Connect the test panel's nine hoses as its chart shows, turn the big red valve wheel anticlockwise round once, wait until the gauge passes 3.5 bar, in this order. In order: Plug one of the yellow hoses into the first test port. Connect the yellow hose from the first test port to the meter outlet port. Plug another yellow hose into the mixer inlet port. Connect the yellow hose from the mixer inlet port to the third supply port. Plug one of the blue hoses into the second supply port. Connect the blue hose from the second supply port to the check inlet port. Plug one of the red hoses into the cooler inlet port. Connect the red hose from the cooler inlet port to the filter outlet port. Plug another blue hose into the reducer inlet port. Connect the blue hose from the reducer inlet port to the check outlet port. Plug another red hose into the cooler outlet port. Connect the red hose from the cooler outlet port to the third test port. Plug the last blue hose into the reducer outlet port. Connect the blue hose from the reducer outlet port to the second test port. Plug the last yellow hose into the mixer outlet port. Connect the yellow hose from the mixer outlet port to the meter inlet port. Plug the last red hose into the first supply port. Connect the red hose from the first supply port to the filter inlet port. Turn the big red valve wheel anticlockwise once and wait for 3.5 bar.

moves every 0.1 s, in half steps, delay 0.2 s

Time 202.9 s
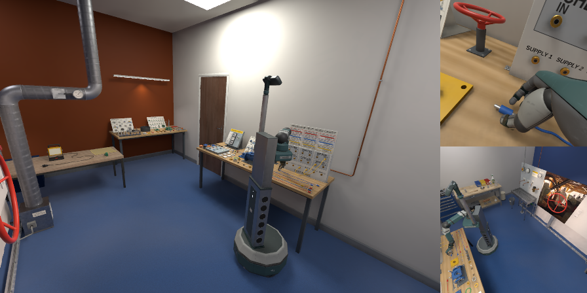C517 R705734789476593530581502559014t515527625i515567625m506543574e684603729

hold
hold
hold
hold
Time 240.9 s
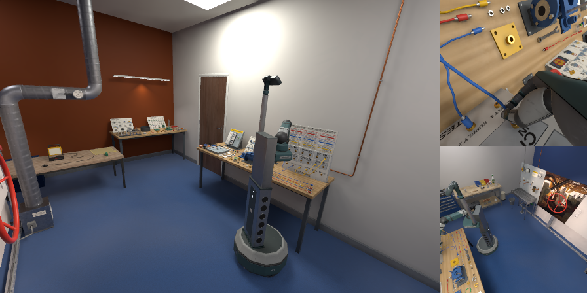C517 R723694800564577494442553562000t518536624i517552625m507544564e681580728

R523494519
hold
R523496519
R523498519
R524500518
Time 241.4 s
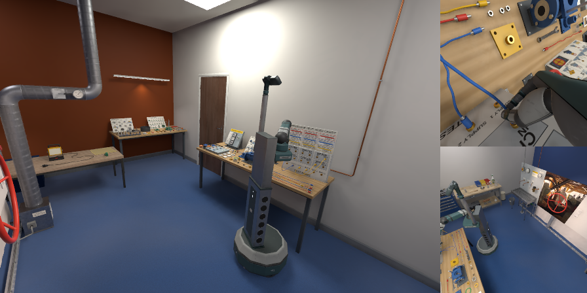C517 R723693800563577494442553562000t518535624i517552625m507544564e681580728

hold
R521496510
R523494508
R521492510
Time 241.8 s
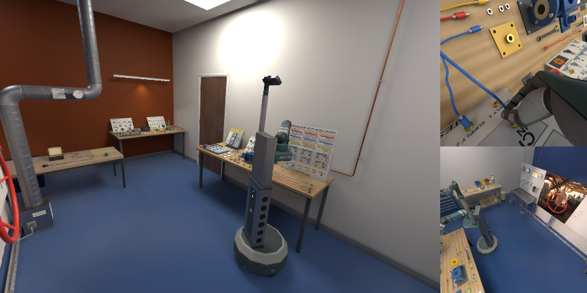C517 R724694801564577495442552562000t518536624i516553625m507544564e681581728

hold
R520492511
hold
hold
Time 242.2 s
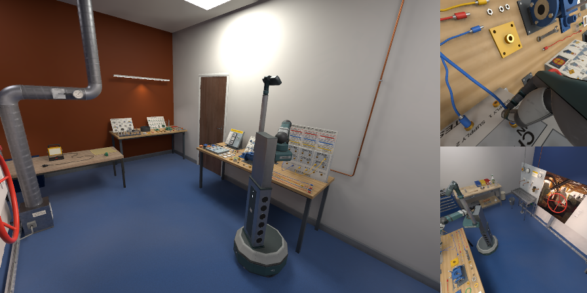C517 R724693801564577495442552562000t518536624i516553625m507544564e681580728

R517492505m500501499
R513494501t498508497i501493497m500500502
R508494500t498498499i500504499m500499507
R504494499t498491500i499512500m500499506
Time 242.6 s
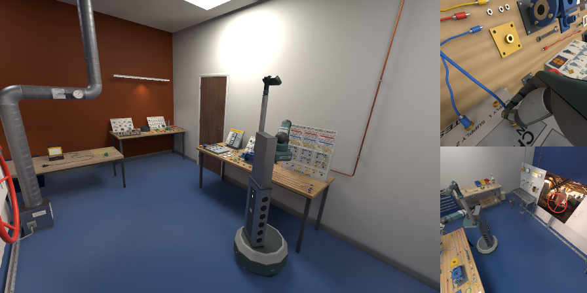C517 R724693801564577495442552562000t518537624i516553626m507545563e681580728

R500494497t498488501i499512500m500500508
R494492497t499491501i499512500
R487488496500500500500i499506500m500499503
R482480496t500499500i500501500m499500502
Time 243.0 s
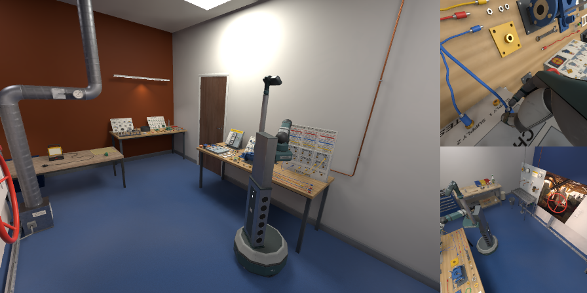C517 R724692801564577496442552563011t515529624i516565625m507544572e681578727

R472470498501500501500
R465464494i500498500
R463466481501500501500
R467476462
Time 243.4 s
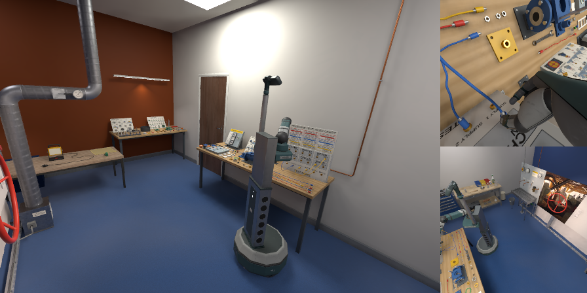C517 R719687800564577497442551563014t515527624i515568625m506543574e678573727

R483492437504510501500
R503506414507522504500
R518516398509532506500
R528522391511538505500
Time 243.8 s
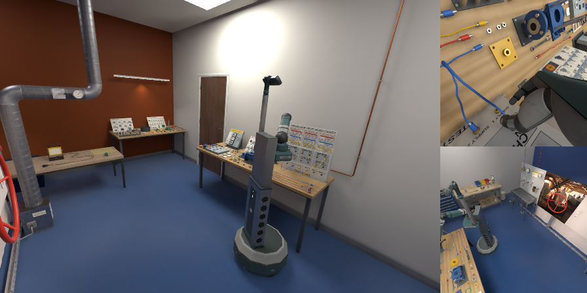C517 R713684789563578496444548568014t515526624i515567625m506544574e675562723

R533524388514540505500
R535524386514542505500
R535524386511542505500
R536524388513542504500
